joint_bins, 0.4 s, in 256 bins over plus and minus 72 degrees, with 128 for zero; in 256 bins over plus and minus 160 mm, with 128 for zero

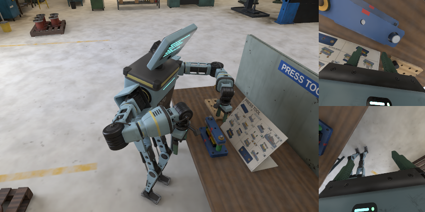R joints 131 73 -101 121 107 -100 49, 345 -350 314, 0 1 -100, 0 -100 -1, 110. L joints 98 31 -90 99 88 -89 -64, 458 127 179, 1 0 -100, -74 67 -1, 57. Torso joints 507. Base. Camera 582 -1029 1087, -37 71 -60, 89 46 0

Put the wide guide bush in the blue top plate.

128 128 128 128 128 128 128 255 126 156 127 146 126 131 130 132 127 128 128 128
